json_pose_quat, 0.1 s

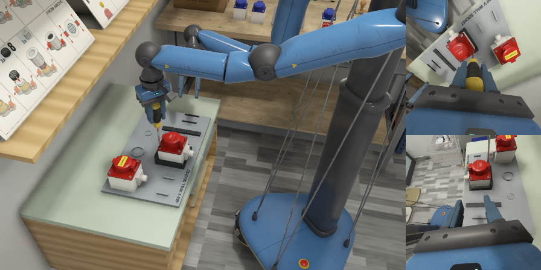R 412 -314 163, 43 64 -64, 83 -55 0, 47. L 585 -186 227, 0 0 -100, 100 5 0, 30. Base. Camera 868 694 1025, -33 -64 -69, -89 46 -1
{"right": {"position": [0.412, -0.314, 0.163], "rotation": [0.200, -0.798, -0.428, -0.374], "gripper": 0.047}, "left": {"position": [0.585, -0.186, 0.227], "rotation": [0.003, 0.689, 0.725, -0.001], "gripper": 0.030}, "base": [0.000, 0.000, 0.000]}

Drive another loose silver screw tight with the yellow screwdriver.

{"right": {"position": [0.412, -0.315, 0.163]}, "left": {"position": [0.584, -0.186, 0.225], "rotation": [0.002, 0.698, 0.716, -0.001], "gripper": 0.000}}
